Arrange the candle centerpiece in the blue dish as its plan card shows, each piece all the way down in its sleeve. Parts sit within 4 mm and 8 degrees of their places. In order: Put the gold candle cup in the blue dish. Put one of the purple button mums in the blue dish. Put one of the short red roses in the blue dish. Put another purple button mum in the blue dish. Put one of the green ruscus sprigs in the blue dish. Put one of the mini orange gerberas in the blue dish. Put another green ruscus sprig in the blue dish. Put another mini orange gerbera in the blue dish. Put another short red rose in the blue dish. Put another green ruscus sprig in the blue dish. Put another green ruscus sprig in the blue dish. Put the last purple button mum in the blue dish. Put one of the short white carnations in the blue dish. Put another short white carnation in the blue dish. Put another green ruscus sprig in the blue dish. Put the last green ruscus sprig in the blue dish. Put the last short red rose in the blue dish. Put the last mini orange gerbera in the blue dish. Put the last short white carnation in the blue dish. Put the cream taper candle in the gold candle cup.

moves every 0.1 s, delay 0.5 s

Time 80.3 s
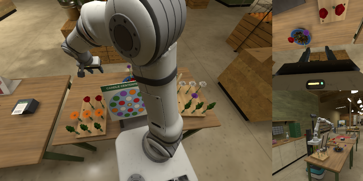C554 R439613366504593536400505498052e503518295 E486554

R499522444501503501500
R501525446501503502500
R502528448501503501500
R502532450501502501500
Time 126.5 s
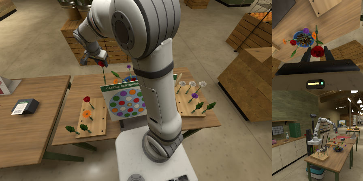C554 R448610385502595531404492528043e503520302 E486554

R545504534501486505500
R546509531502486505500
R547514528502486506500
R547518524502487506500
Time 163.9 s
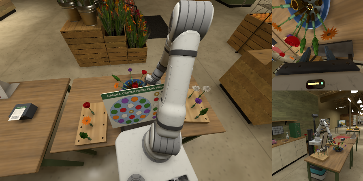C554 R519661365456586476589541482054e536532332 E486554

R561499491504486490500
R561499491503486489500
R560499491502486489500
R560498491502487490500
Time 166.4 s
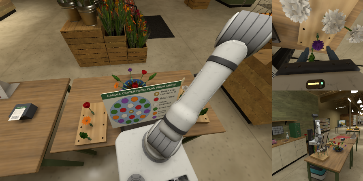C554 R616664351510597477591500541061e570535321 E486554

R500502499500500500497
R500500500500500500497
R499499500500500500497
R500499500500500500497
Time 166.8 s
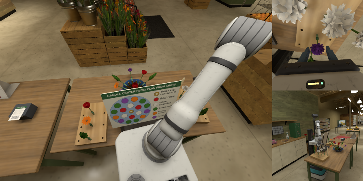C554 R617672349511597476591500541056e574539324 E486554

R500500500500500500497
R500499500500500500497
R500491500500500500497
R500482500500500500497
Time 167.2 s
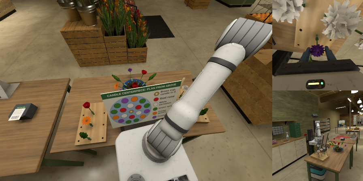C554 R617673349511597476591500541050e574540325 E486554

R500471499500500500497
R497466500500500500497
R486471502500500501497
R471482505501500503497
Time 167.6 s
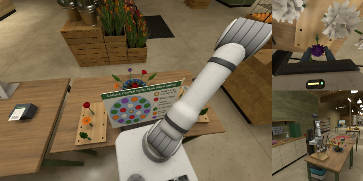C554 R617673349511597476591500541046e574540325 E486554

R457491509501500507497
R448496512502500512497
R443499516503500516497
R442501519503500518497
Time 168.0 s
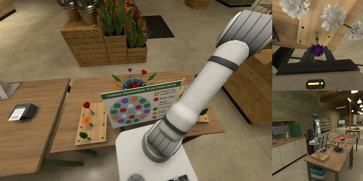C554 R616661349511597476591500541045e570534320 E486554

R443503523503500518500
R445503526504500519497
R447503530504500519500
R449503533504500519500
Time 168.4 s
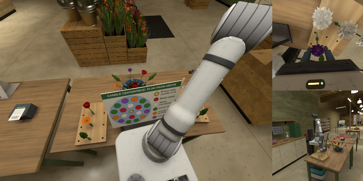C554 R599658353500598478591509541045e562530318 E486554

R451504537504500519500
R453504539505500518500
R456504540504500516497
R458505540503500513500
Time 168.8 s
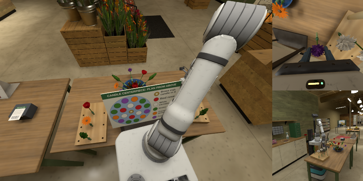C554 R577659362476596483586529542044e559530322 E486554

R462509537502501509500
R467512530502501505500
R476514519
R485513509501500501500
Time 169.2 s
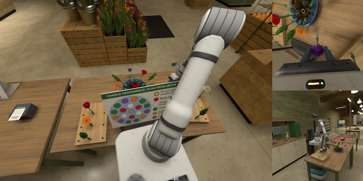C554 R557660376454588487577546545044e557535331 E486554

R492509503
R497505501
R499501500
hold
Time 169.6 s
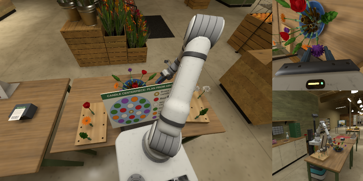C554 R543664389445583489572553546044e554542340 E486554

hold
R497502501
R495504501
R492507502
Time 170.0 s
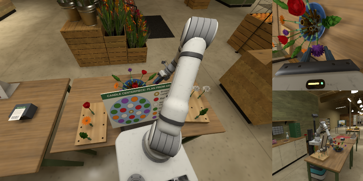C554 R540667391445583490571553546044e552545344 E486554

R491509502
R488513502
R486516503
R487515503
R490511502
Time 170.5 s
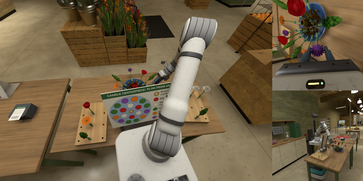C554 R539668391445583490571553546044e552545344 E486554

R495505501
hold
hold
R499501500500500500512
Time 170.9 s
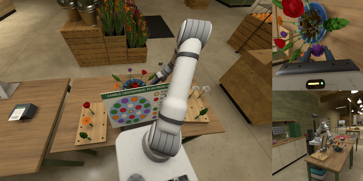C554 R534673392445583490571553546044e550548347 E486554

hold
hold
hold
R503495500
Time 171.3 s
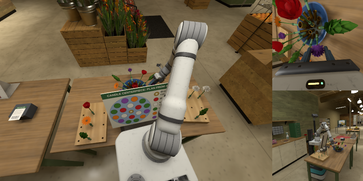C554 R532675393445583490571553546044e549550349 E486554

R507488501
R515478502
R524469503
R534465501500499497517
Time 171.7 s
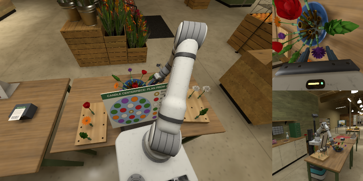C554 R532676393445583490571553546056e549550349 E486554

R543466498501497494500
R548471494501494490500
R551476493501492486500
R551481492500491484500
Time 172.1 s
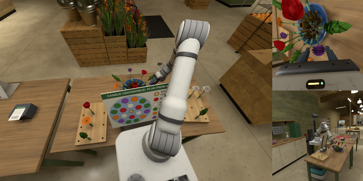C554 R534671393445583490571553546056e550547347 E486554

R550484491500490483500
R551487489500490483500
R552489489499490483500
R552492489498490483500
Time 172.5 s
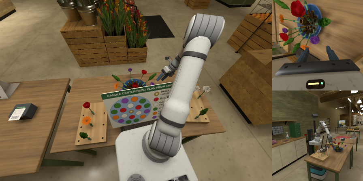C554 R550658393451587489573547549065e554541339 E486554

R552493490498490483500
R552495490498490483500
R553497489497490483500
R553500489496489483500
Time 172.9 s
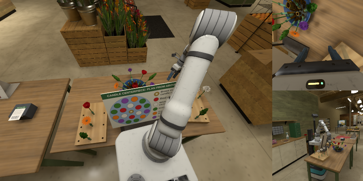C554 R568652390470594485575533558073e555536333 E486554

R553501490496489483500
R554503489496490484500
R556506488496492485500
R556511488496493488500
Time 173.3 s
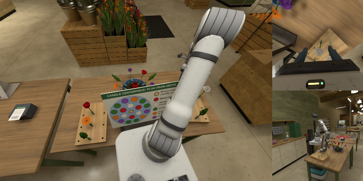C554 R591648385497598481572515568073e557535330 E486554

R551515490
R539517492499498496500
R524518493
R510515496
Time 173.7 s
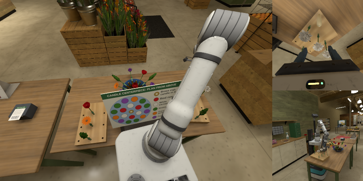C554 R613648380522595477563504577073e561537330 E486554

R503509498
hold
hold
hold
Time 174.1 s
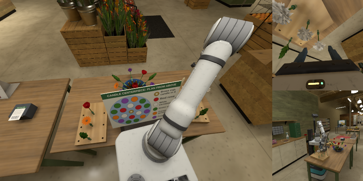C554 R632653376533591475559501581073e569542332 E486554

hold
R503506498
R505512496500499500497
R508518494
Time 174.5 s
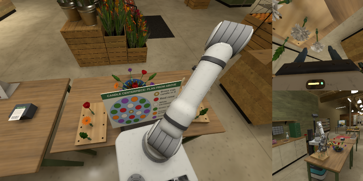C554 R635657375534591475559500581073e572544333 E486554

R508520494
R507517495
R505512497
R502506499500500500497
hold
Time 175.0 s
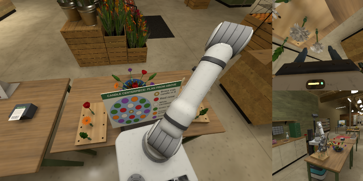C554 R636660374535591475558500581073e573545333 E486554

R500499500500500500497
hold
R500500500500500500497
R500500500
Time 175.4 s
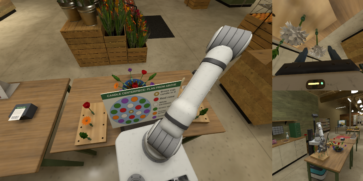C554 R639666372535591476558500581070e576549335 E486554

R500500500500500500497
hold
R500500500500500500497
hold
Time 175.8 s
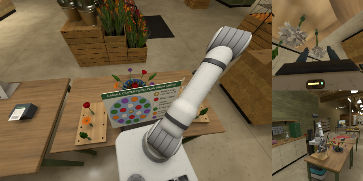C554 R639667372534591475558500581064e576549335 E486554

R500498500500500500497
R500490500500500500497
R500479499500500500497
R500465500500500500497
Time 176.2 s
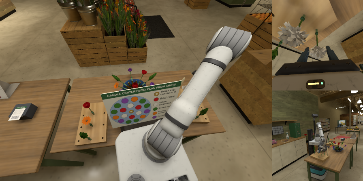C554 R639667372534591475558500581059e576549335 E486554

R499454500500500500497
R498446503500500500497
R495443505500500500497
R490443508500500500497
R485444511500500500497
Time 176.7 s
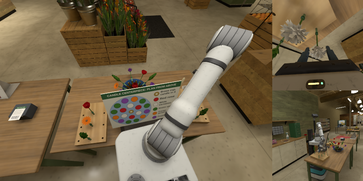C554 R639665372535591475558500581058e575547333 E486554

R477449514499500500497
R470454516499500499497
R460463515
R452472513501500501497
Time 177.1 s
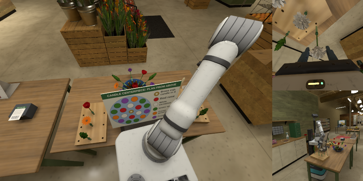C554 R638643373535591476558500581057e569538327 E486554

R446484508502500503500
R443493504502500504500
R441501501502501505497
R440506500503501507500
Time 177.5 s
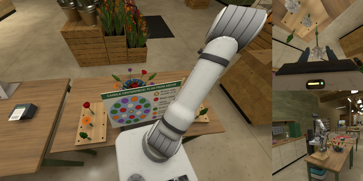C554 R632624378535590475558500582056e561532323 E486554

R440509500503500507500
R440511501504500507500
R440511504504500507500
R440511507504500508500
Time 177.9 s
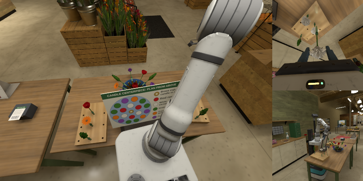C554 R609614382533592477558499582056e550526319 E486554

R441510511503500508500
R441510513503500508500
R442513514504500508500
R443517512504500508500
